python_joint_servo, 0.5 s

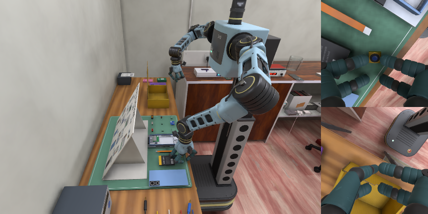R joints 30 82 -60 137 -114 83 116, 271 -291 141, -12 -7 -99, -51 86 0, 0, tips 1 0 133, 19 13 106, -19 13 105, -19 -12 105. L joints 69 73 -122 109 -121 45 -101, 313 344 0, 0 0 -100, -89 -46 0, 14, tips 19 15 109, 19 -16 109, -19 -15 109, -19 16 109. Torso joints 853. Base. Camera 458 913 676, -5 -84 -54, -100 5 2
right.servo_j([0.519, 1.423, -1.048, 2.388, -1.992, 1.451, 2.017])
right.gripper.move(0.000)
right.move_thumb(0.001, 0.000, 0.133)
right.move_index(0.019, 0.013, 0.106)
right.move_middle(-0.019, 0.013, 0.105)
right.move_ring(-0.019, -0.012, 0.105)
left.servo_j([1.212, 1.266, -2.134, 1.907, -2.103, 0.783, -1.765])
left.gripper.move(0.014)
left.move_thumb(0.019, 0.015, 0.109)
left.move_index(0.019, -0.016, 0.109)
left.move_middle(-0.019, -0.015, 0.109)
left.move_ring(-0.019, 0.016, 0.109)
torso.move(0.853)
base.move(0.000, 0.000, 0.000)

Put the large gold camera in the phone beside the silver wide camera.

right.servo_j([0.519, 1.422, -1.048, 2.387, -1.992, 1.453, 2.017])
right.move_ring(-0.019, -0.012, 0.106)
left.servo_j([1.212, 1.265, -2.134, 1.906, -2.103, 0.783, -1.765])
left.gripper.move(0.008)
left.move_thumb(0.019, 0.013, 0.109)
left.move_index(0.019, -0.014, 0.109)
left.move_middle(-0.019, -0.007, 0.109)
left.move_ring(-0.019, 0.008, 0.109)
